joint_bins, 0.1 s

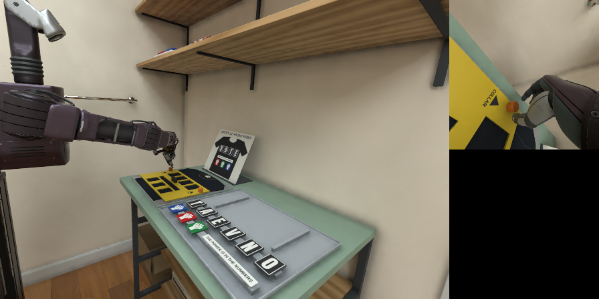R joints 75 -16 -92 45 85 -38 -37, 542 270 851, 33 5 -94, 0 100 5, 17, tips 13 19 105, 13 61 106, 5 37 62, -8 34 55, -18 33 49. Torso joints 626. Camera 180 -808 1186, 53 82 -21, 84 -53 6

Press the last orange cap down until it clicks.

127 130 132 128 131 129 134 55 128 128 128 128 128 128 128 128 128 128 128 128 128 128 128 128
